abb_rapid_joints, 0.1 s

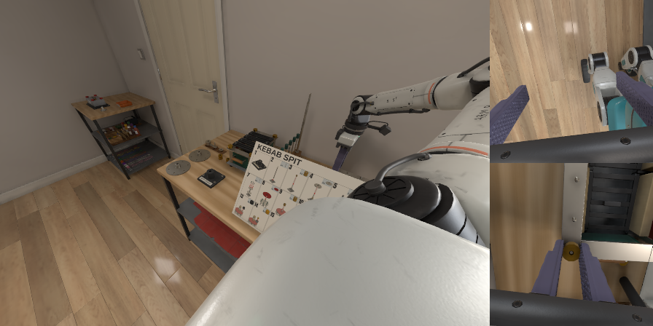R joints 43 119 -79 79 -61 65 140, 145 -726 127, 0 0 -100, 9 100 0, 23. L joints 12 127 26 129 -38 92 -135, 247 280 364, 0 0 -100, 0 -100 0, 128. Torso joints 338. Base. Head -52 38. Camera 123 -68 560, 49 -62 -61, -79 -61 0
T_ROB_R: MoveAbsJ [42.9,119.4,-79.3,79.3,-60.5,64.9,140.4], vmax, fine, tool0;
T_ROB_R: g_MoveTo 23.1;
T_ROB_L: MoveAbsJ [12.0,127.3,25.9,129.0,-37.5,92.0,-135.0], vmax, fine, tool0;
T_ROB_L: g_MoveTo 128.0;
Set_torso [337.8];
Set_base [0.0,0.0,0.0];
Set_head [-52.1,37.7];

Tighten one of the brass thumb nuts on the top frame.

T_ROB_R: MoveAbsJ [41.6,119.4,-79.1,79.3,-59.5,64.1,149.0], vmax, fine, tool0;
T_ROB_R: g_MoveTo 0.1;
T_ROB_L: MoveAbsJ [11.9,127.5,26.1,128.9,-37.4,92.0,-135.0], vmax, fine, tool0;
Set_base [-0.2,0.0,0.0];
